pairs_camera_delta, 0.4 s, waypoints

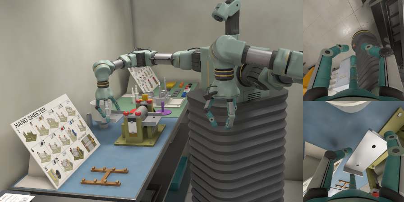R -232 72 1784, 6 96 28, 96 1 -27, 107, tips 0 -12 146, 76 39 145, -78 40 144. L 235 72 1121, 6 96 28, -96 -2 28, 33, tips 0 30 147, 18 -11 147, -18 -11 147. Base. Camera 669, -7 -96 -28

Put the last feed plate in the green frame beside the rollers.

R: position x=+53 y=-6 z=-4 rotation rx=-0.1 ry=+0.2 rz=-0.6 grip=-14 thumb thumb_x=+0 thumb_y=+1 thumb_z=+0 index index_x=-19 index_y=-4 index_z=+6 middle middle_x=+17 middle_y=-3 middle_z=+6 | L: position x=+0 y=+0 z=+0 grip=-1 thumb thumb_x=+0 thumb_y=+0 thumb_z=+0 index index_x=+0 index_y=+0 index_z=+0 middle middle_x=+0 middle_y=+1 middle_z=+0 | base forward=+0 left=+0 turn_left=+0.0
